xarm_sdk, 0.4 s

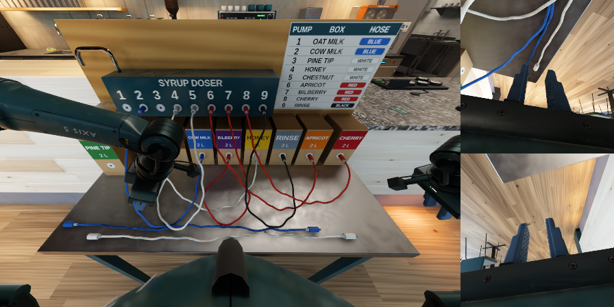R 316 -529 935, -2 -50 -86, 100 -3 -1, 26. L 328 221 959, -3 49 -87, -100 -8 -1, 26. Base. Head 0 41. Camera 113 0 1302, 75 0 -66, 0 -100 0
right.set_servo_cartesian([315.8, -529.3, 935.4, -179.2, 30.4, 88.9])
right.set_gripper_position(201)
left.set_servo_cartesian([327.5, 220.6, 959.1, -179.2, 29.7, -84.9])
left.set_gripper_position(198)
base.move(0.0, 0.0, 0.0)
head.move(0.1, 41.3)

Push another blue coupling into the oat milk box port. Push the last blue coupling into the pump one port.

right.set_servo_cartesian([315.8, -529.2, 935.5, -179.2, 30.4, 88.9])
left.set_servo_cartesian([327.5, 220.7, 959.0, -179.2, 29.6, -84.9])
base.move(0.0, 59.3, 0.0)
